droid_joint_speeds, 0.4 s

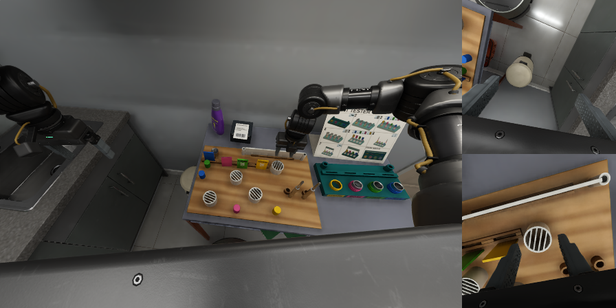R joints 91 37 -112 104 -68 -9 -11, 512 -279 138, 8 -2 -100, -22 -98 0, 54. L joints 135 56 -130 125 -76 19 150, 415 395 337, 0 0 -100, 4 100 0, 110. Torso joints 888. Base. Camera 123 -5 713, 57 -4 -82, -8 -100 0

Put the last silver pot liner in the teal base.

[-0.04, -0.60, 0.00, -0.47, 0.07, 0.09, -0.22, 0.51, 0.00, 0.00, 0.00, 0.00, 0.00, 0.00, 0.00, 0.00, -0.001, 0.000, 0.000, 0.000]
